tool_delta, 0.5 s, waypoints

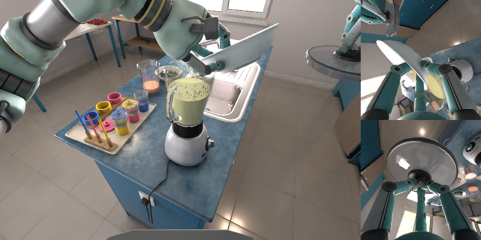R 377 143 388, 19 93 32, -86 0 50, 4, tips 0 -17 145, 3 5 145, -6 5 145. L 81 155 342, 74 62 27, -16 55 -82, 0, tips 0 6 145, 4 -7 145, -5 -7 146. Base. Head 0 43. Camera 644, 0 69 73, 100 0 0

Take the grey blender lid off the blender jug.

R501504498500500500543t500536474i463476453m538477455 L499501497501500500555t500464469i462526453m539526451 B500500500
